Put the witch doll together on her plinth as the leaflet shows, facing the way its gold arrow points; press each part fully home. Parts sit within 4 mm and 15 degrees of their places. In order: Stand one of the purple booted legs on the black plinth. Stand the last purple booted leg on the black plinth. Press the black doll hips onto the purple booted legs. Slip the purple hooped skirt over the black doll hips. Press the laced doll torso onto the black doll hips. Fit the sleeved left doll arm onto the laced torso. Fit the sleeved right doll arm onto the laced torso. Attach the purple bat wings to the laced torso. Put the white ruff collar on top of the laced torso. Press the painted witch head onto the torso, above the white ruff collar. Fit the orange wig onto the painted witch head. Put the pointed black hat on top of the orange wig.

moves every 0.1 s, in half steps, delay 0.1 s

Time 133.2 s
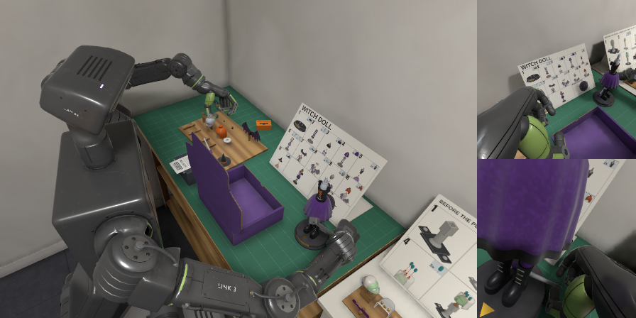C542 R574732403491596528567485572008t517530607i518563608m506543574r490540566l478539560e510668321 L480652471517586452406500467017t517476606i517430608m506456574r490460566l479461560e376633498

R498506501
hold
hold
Rt500505500i500495500
hold
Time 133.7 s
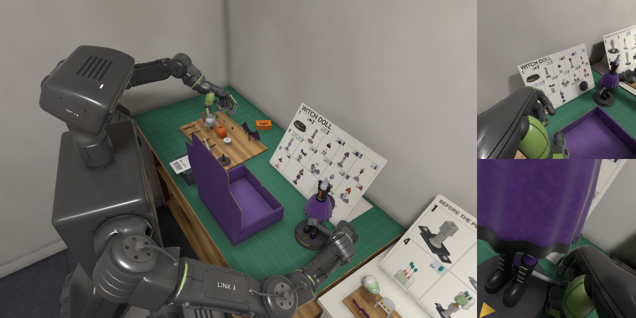C542 R574734404491596528567485572008t517531607i518563608m506543574r490540566l478539560e510669323 L480652470517586452406500467017t517476606i517430608m506456574r490460566l479461560e376633498

Ri500495500
Rt500502500i500495500
Ri501495500
Rt500502500i501495500
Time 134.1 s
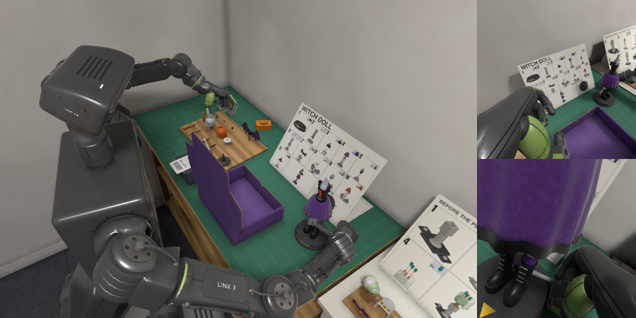C542 R574734404491596528567485572000t517536607i518557608m506543574r490540566l478539560e510669323 L480652470517586452406500467017t517476606i517430608m506456574r490460566l479461560e376633498

R498498497t500502500i500499500
Rt500500499i500498499m500500499l501500499
Rt501502497i501496497m500500497r500500497l501500498
Rt501504497i501495497l501500497
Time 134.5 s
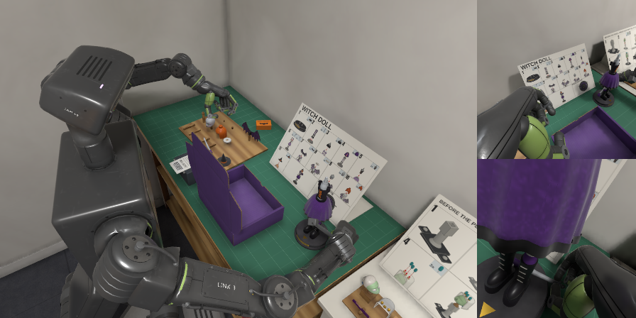C542 R574734404491596528567485572000t517536607i519555608m506543574r490540566l479539559e510669323 L480652470517586452406500467017t517476606i517430608m506456574r490460566l479461560e376633498

Rm500500497r500500497
Rt500505498i500495498m500500497r500500497l501500497
R499496498m500500497r500500497
R503488501m500500497r500500497l500500498
R510480501t501506498i501495498m500500497r500500497l500500498
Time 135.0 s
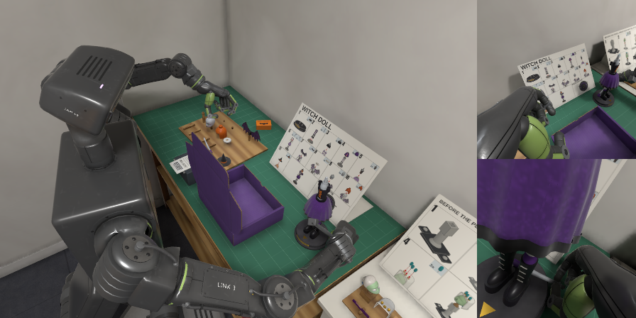C542 R574734404491596528567485572000t518536606i519553608m506544569r490540561l479539555e510669323 L480652470517586452406500467017t517476606i517430608m506456574r490460566l479461560e376633498

R520476495
R530478488m500500497r500501498l500501498
R533480473
R534482454
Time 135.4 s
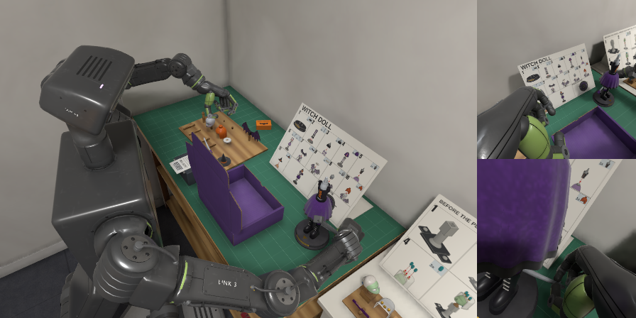C542 R578730403491596528567485572000t518537606i519553608m507544566r490540558l479539553e511667325 L480652470517586452406500467017t517476606i517430608m506456574r490460566l479461560e376633498

R531480446i501495497m500501498r500501498l500501499
R528476443
R517464445e510480460
R505456447r499502499l500501499
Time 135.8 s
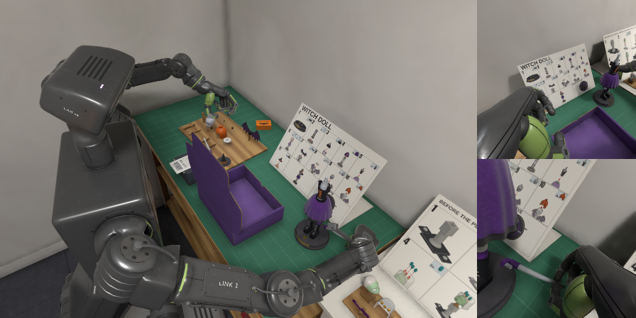C542 R586726393491596528568485572000t518537606i519553608m507544563r490541557l478541552e512664323 L480652470517586452406500467017t517476606i517430608m506456574r490460566l479461560e376633498

R499454453
R496462461
R496476477
hold
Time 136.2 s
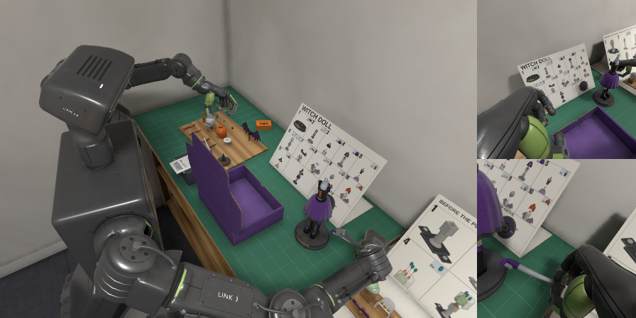C542 R586717383491596528568485572000t518537606i519553608m507545563r490543556l478542551e513661311 L480652470517586452406500467017t517476606i517430608m506456574r490460566l479461560e376633498

hold
hold
hold
Lt501502504i499496506
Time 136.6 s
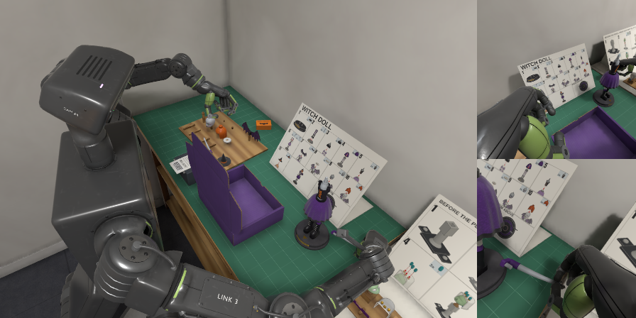C542 R586716382491596528568485572000t518537606i519553608m507545563r490543556l478542551e513660310 L480652470517586452406500467017t517476606i517430608m506456574r490460566l479461560e376633498

Lt501511514i498485515
Lt500524517i498473515
Lt499531511i500471507
Li501482501
Lt498511499i501492499
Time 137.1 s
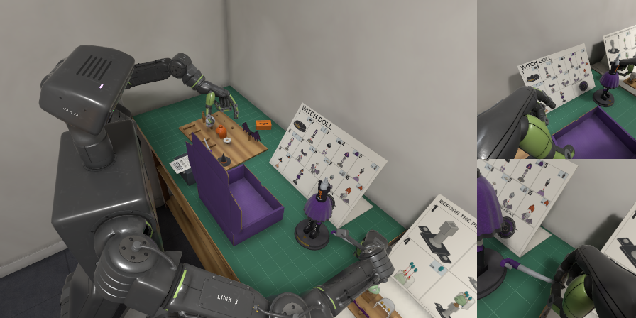C542 R586716382491596528568485572000t518537606i519553608m507545563r490543556l478542551e513660310 L480652470517586452406500467055t517499624i515402624m506456574r490460566l479461560e376633498

Lt498505499i500498500
hold
Lt500502500
hold
